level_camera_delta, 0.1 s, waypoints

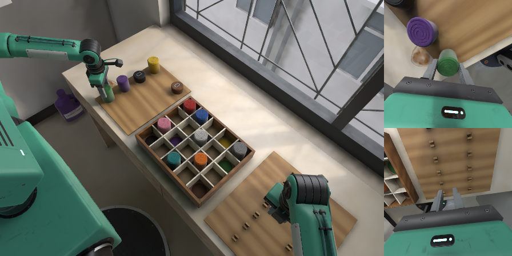R 258 746 180, 0 100 0, 69 0 -72, 25. L -356 863 735, 0 100 0, -3 0 -100, 52. Base. Camera 935, 2 85 53, 100 -2 0

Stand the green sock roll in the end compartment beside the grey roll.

R500500500501501500500 L500492500500500499490 B500500500
